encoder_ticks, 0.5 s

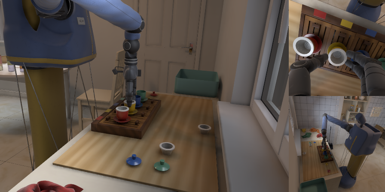R joints 103 60 -119 134 -73 -8 62, 520 -323 120, 0 1 -100, -18 98 1, 50, tips 0 -37 176, 15 36 178, -15 36 178. Torso joints 754. Base. Camera 761 -1348 475, -16 94 -30, 98 18 4
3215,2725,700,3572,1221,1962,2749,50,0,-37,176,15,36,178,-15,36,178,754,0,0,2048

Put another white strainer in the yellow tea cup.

3215,2725,700,3573,1222,1960,2749,66,0,-45,177,15,45,178,-15,45,178,754,0,0,2048
